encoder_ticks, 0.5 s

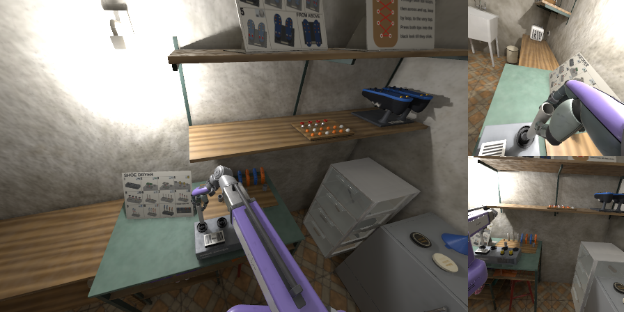R joints -25 91 74 39 -80 -47, 503 364 250, -31 7 -95, 25 97 -1, 18, tips 15 27 122, 23 61 122, 6 60 123, -8 29 65, -17 31 57. Torso joints 708. Base. Camera 43 175 922, 80 2 -60, 3 -100 0
1759,3083,74,2491,1138,1510,18,15,27,122,23,61,122,6,60,123,-8,29,65,-17,31,57,708,0,0,2048

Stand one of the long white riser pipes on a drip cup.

1752,3076,78,2499,1104,1465,4,16,40,118,23,57,122,6,52,120,-9,29,64,-17,31,57,708,0,0,2048
